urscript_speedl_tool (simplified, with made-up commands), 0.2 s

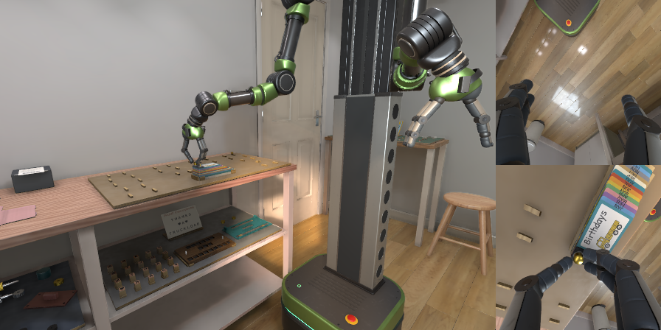R -224 204 1022, 1 100 0, 95 -1 -30, 16, tips 0 -17 145, 12 16 146, -12 16 146. L 441 82 557, 0 100 0, 97 0 -25, 126, tips 0 75 145, 12 -74 147, -12 -74 147. Base. Camera 295, -1 22 98, 100 3 0

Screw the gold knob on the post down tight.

right: speedl(in_tool([0.000, 0.001, 0.009, 0.02, -0.01, -1.33]), a=5)
right: rq_move(223)
right: set_thumb([0.000, 0.000, 0.000])
right: set_index([0.000, 0.000, 0.000])
right: set_middle([0.000, 0.000, 0.000])
left: speedl(in_tool([0.000, 0.000, 0.000, 0.00, 0.00, 0.00]), a=5)
left: rq_move(0)
left: set_thumb([0.000, 0.000, 0.000])
left: set_index([0.000, 0.000, 0.000])
left: set_middle([0.000, 0.000, 0.000])
set_base([0.000, 0.000, 0.00])
